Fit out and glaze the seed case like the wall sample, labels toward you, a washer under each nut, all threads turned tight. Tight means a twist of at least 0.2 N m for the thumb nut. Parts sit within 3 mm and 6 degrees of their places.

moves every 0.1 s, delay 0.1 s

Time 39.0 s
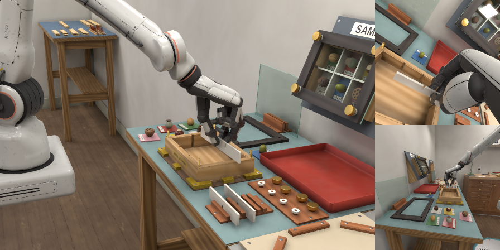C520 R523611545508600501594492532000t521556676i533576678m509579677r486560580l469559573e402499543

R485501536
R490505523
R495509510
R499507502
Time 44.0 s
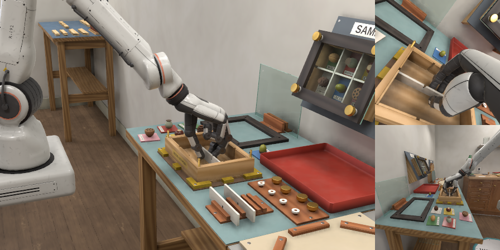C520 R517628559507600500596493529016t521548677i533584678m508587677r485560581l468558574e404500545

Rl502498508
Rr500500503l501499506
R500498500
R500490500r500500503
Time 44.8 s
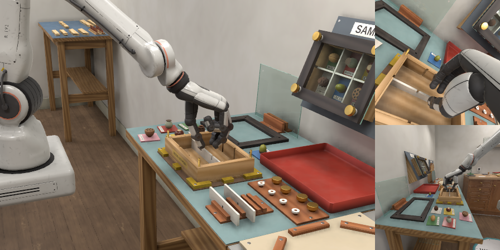C520 R518618558508600500595492529017t521547677i533585678m508586678r486558592l470555585e398499546

R510484459
R514494450501499501500
R514498449
R514500448500499500500
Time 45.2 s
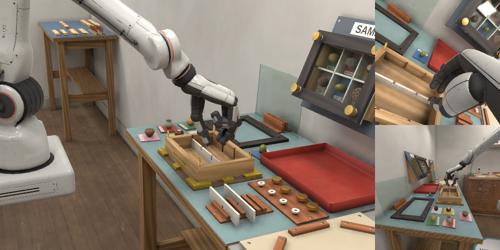C520 R522611540507600501595493530017t521547677i533585678m508586678r486558593l470555585e399499544

R513500449500499500500
R513500448500499500500
R513500449
R514500450
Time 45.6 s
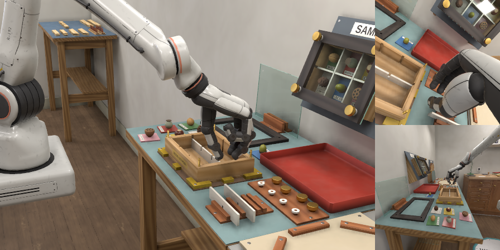C520 R528611517507600502595493531017t521547677i533585678m508586678r486558593l470555585e409501537

R514500449500499500500
R513501451
R512502454
R509507464499500499500
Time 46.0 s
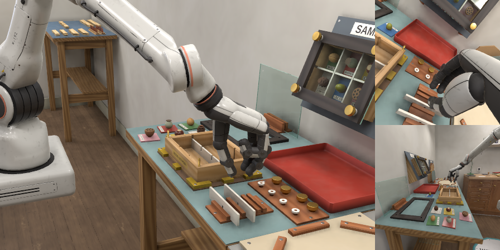C520 R534612495506600503594493533017t521547677i533585678m508586678r486558593l470555585e420506527

R506513476
R503518487
R501520494
R499520499
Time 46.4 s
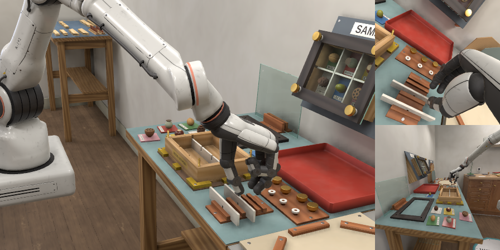C520 R537618485507600503594493533017t521547677i533585678m508586678r486558593l470555585e426511520

R499520501
R499519501
R499516501
R499509501
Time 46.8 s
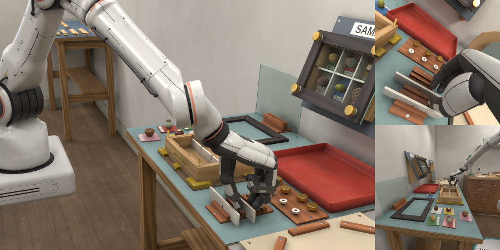C520 R537627485507600502594493533017t521547677i533585678m508586678r486558593l470555585e429513518

hold
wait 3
R499499501
R499499502
hold
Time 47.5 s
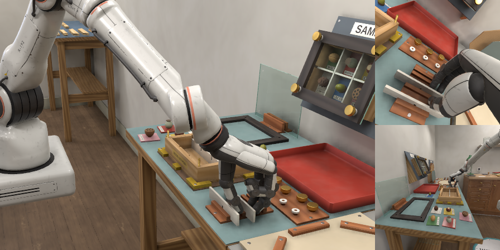C520 R537629485507600502594492533017t521548676i533585678m508586678r486558593l470555585e430514517

Rt500499500
hold
hold
Rt500504500i500495500m501495500
hold
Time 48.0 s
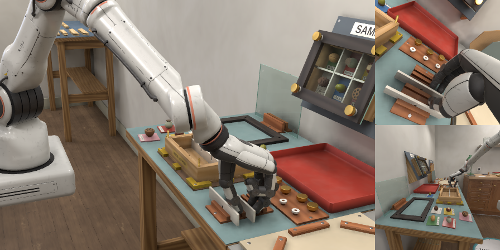C520 R537629485507600502594492533017t521547676i533585678m508586678r486558593l470555585e430514517

Rt500504500i500494500m500495500
Rt500498500i500494500m500494500
Ri500494500m500494500
Ri500494500m500494500
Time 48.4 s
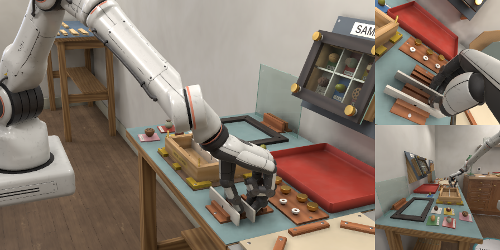C520 R537629485507600502594492533008t521549677i534578679m509579678r486558593l470555585e430514517

Rt500504499i500498499m500499499
R498500500t501510498i499497498m499497498r500500498l501500498
Rt501515496i498494497m499495496r500500496l501500496
Rt501513496i498493497m499494496r500500496
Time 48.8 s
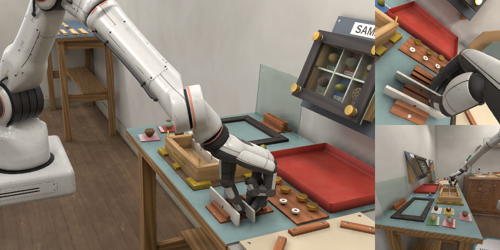C520 R537629485507600502594492533003t521553676i534577678m509577678r486558592l470555584e430514517

Rt501511497i498491497m500492497r500500496l501501496
Rm500492497r500501496l501501496
Rr500501496
Rm499492496r500501496l500501497
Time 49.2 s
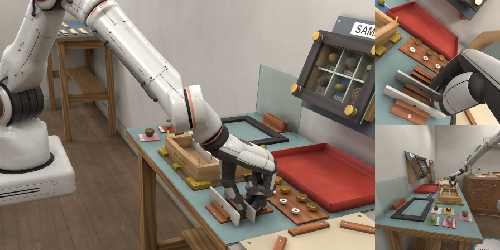C520 R537629485507600502594492533001t521555675i534577678m509577678r486558587l470557578e430514517

Rr500501496l500501497
R498496500
R498488500r500501496l500501497
R498476500
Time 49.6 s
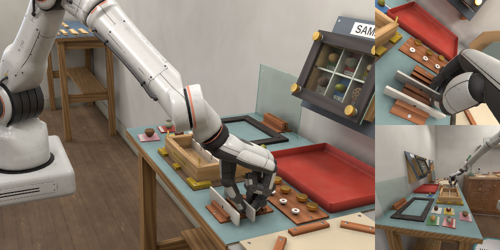C520 R537628485507600502594492533000t521555676i533575678m509577678r486559583l470558575e430514517

R498464501
R497460507500503500500i499493497r499502498l500501499
R493466518500510500500
R489479526500515501500
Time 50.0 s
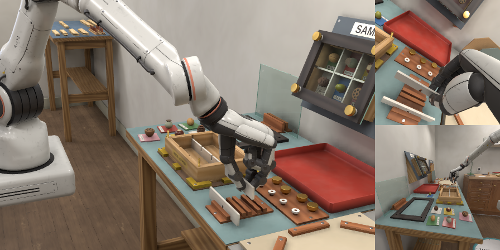C520 R536613487508600502595492529000t521554676i534575678m509576678r486560580l469559573e424509522

R487491531500516501500
R487497531500517500500
R488499530500516500500
R488499528500515500500
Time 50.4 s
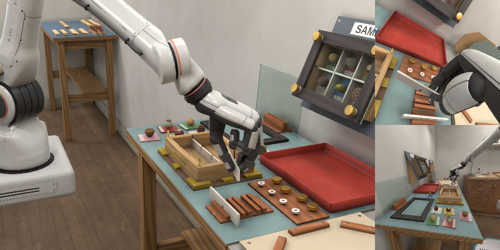C520 R531610500508600501600492503000t521554676i534575678m509576678r486561579l469559572e412502533

R490500524499513501500
R492499520500511501500
R493499517500509500500
R493500517500509500500
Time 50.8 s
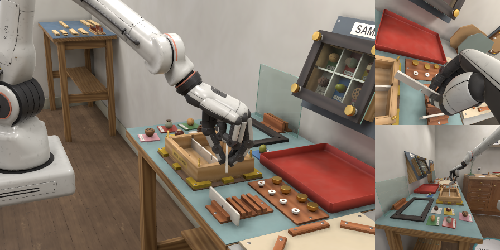C520 R527610510508600499598492484000t521554676i534575678m509576678r486561579l469559572e404500540

R493499516500509501500
R494499515500509501500
R494499515500508500500
R493500516500508500500
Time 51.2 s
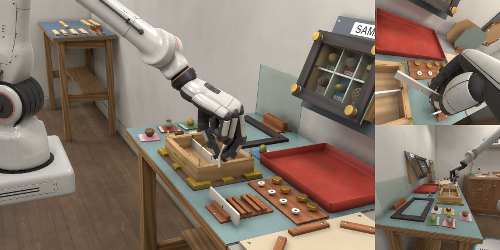C520 R524610517507600498596493471000t521554676i534575678m509576678r486561579l469559572e399499543

R493500517500510500500
R493499517500511500500
R492499518500511501500
R490500523500513501500
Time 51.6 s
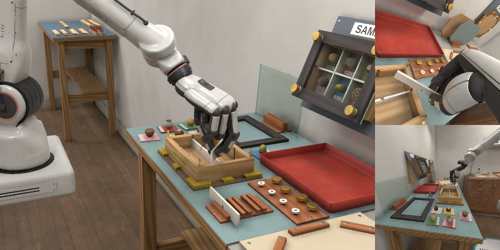C520 R521610524507600497590492458000t521554676i534575678m509576678r486561579l469559572e395499545

R489500529500516500500
R489499530500517500500
R488499531500518501500
R487500531500518501500
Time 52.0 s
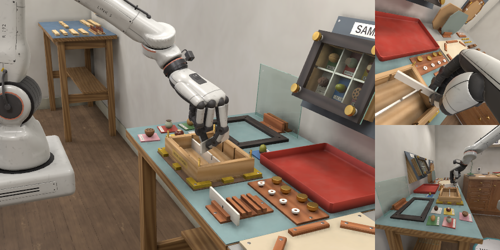C520 R517609536507600495577492437000t521554676i534575678m509576678r486561579l469559572e394498546

R487501531501517501500
R487501532501517501500
R488501532501517502500
R488501531501517502500
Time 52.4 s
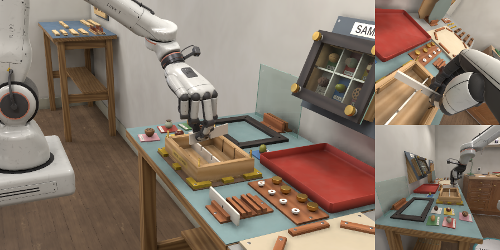C520 R511609550506600494558491419000t521554676i534575678m509576678r486561579l469559572e398499549

R488501530501517502500
R489504526501515502500t501512496i498494498
R491508520501512502500
R494513511501507502500
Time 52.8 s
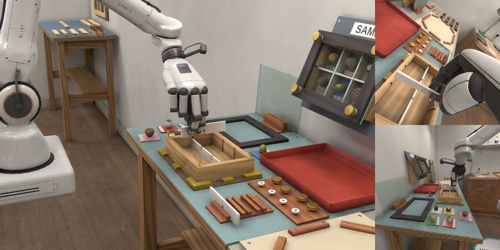C520 R507610562504600493537492407000t521554676i534575678m509576678r486561579l469559572e405500554

R497515503
R499511500501500501500
hold
hold
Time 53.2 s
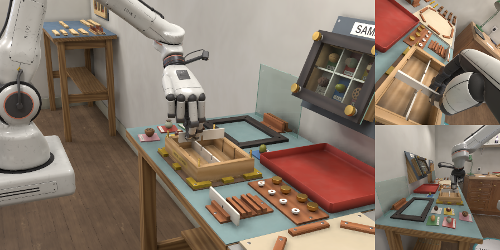C520 R506615564502600493533493406000t521554676i534575678m509576678r486561579l469559572e410502557

hold
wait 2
R500500498
hold
hold
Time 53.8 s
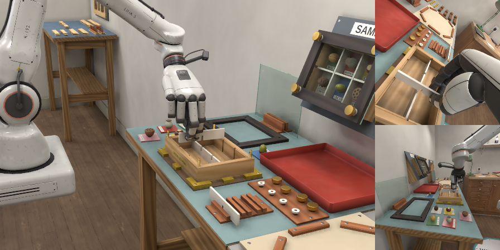C520 R506615564502600494533493406000t521554676i534575678m509576678r486561579l469559572e410501557

R499499499
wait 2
R500500497501499501500
R501500495501497502500
R501502496
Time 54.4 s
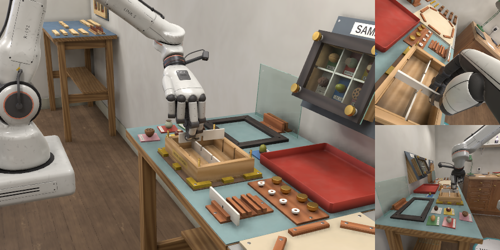C520 R506616564502600494534494406000t521554676i534575678m509576678r486561579l469559572e410501556

R500504499
R500505500
R500503500
R500503500501500499500
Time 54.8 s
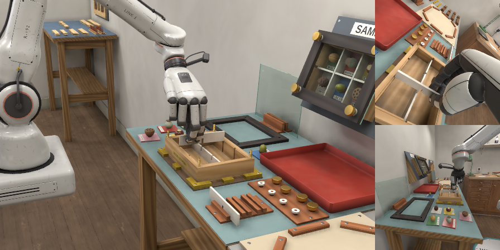C520 R506617563500600494536495407000t521554676i534575678m509576678r486561579l469559572e410502556

R499504500501500498500
R499502499501500498500
R499500499
hold
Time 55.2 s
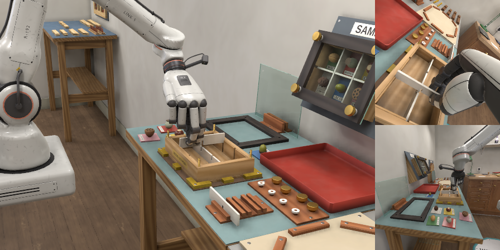C520 R506619563503600495536495407000t521554676i534575678m509576678r486561579l469559572e410502556

hold
R499503500500500499500
R498507500
R498510499500500499500
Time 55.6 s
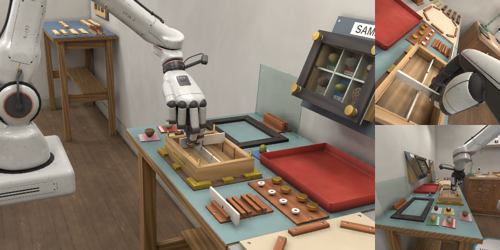C520 R506619563503600496536495407000t521554676i534575678m509576678r486561579l469559572e410501556

R499511499
R499511499
R499511499
R499510499
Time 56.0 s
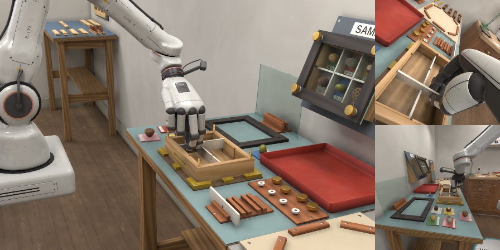C520 R506624563504600496536494407000t521554676i534575678m509576678r486561579l469559572e412502557

R500509500
R500505500
R499501499
Rm500494497
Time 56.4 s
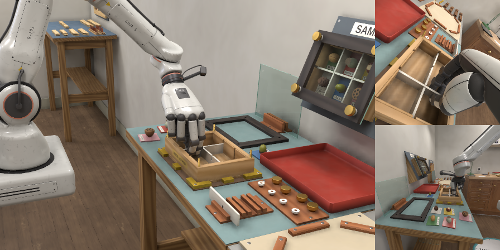C520 R506628563504600496536494407000t521554676i534575678m509576678r486561579l469559572e414503558

hold
Rt500509497i499495498m500496498
Rt500503499i500498499m499498499
Rt500499500i500501500m499500500
Rt500499500i500501500m500501500
Rt500498500i500502500m500502500
Rt500498500i500503500m500503500
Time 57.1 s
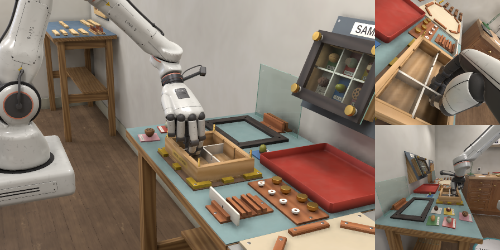C520 R506628563504600496536494407003t521552676i534577678m509577678r486561579l469559572e414503558

Rt500494500i500507500m500507500r500499502l500499502
Ri500508500m500507500r501496504l500500504
Rt500497500r500497509l500499505
Rr500499506l502497508
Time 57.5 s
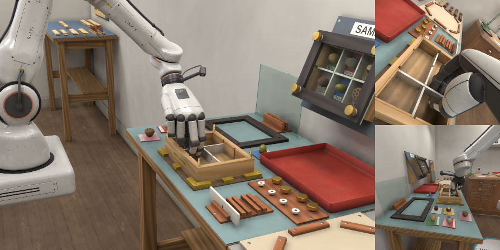C520 R506628563504600496536494407014t521547676i534583678m509583678r486559581l468559574e414503558

Rt500501501r500500504
Rr500500503l501499503
R500498500r500500503l500500503
R500490500r500500503
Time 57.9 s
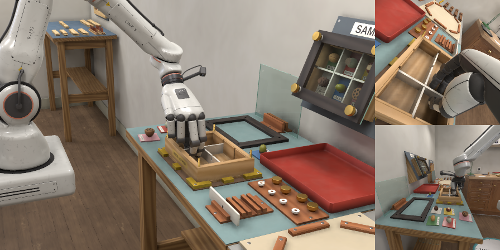C520 R506628563504600496536494407017t521547677i534586678m509585678r486557588l470556582e414503558

R500480499r500500503
R500467496500498500500r500500503l501499501
R501461492500496500500
R504469481500490500500
